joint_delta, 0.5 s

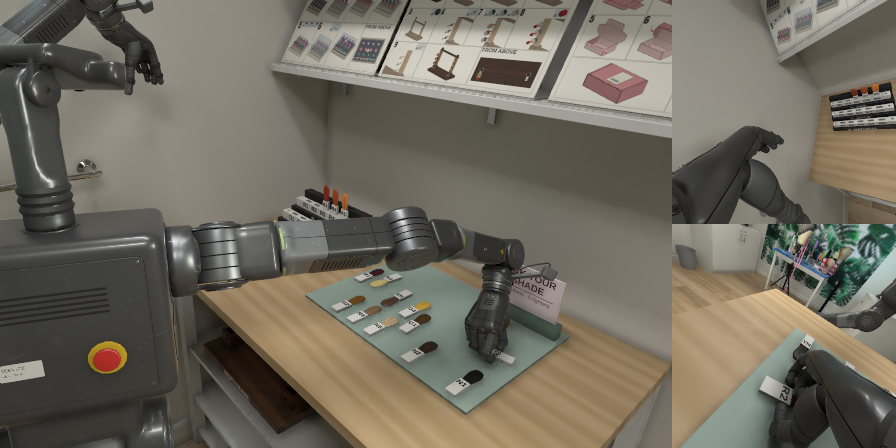R joints 67 93 -112 30 118 -103 170, -1 -772 6, -20 -10 -97, -54 84 2, 16, tips 17 25 106, 17 69 107, 6 44 74, -10 40 66, -22 39 60. L joints 136 -9 -69 39 88 -90 25, 510 -123 508, 7 -4 -100, -86 50 -8, 96, tips 15 12 123, 21 -106 124, 4 -106 125, -13 -107 122, -28 -104 102. Torso joints 224. Base. Camera -660 -179 650, 87 -30 -39, -31 -95 3

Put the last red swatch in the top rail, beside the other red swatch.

R499499498497502500498494t501504499i501494499m500500500r500500499l500500499 B500500500
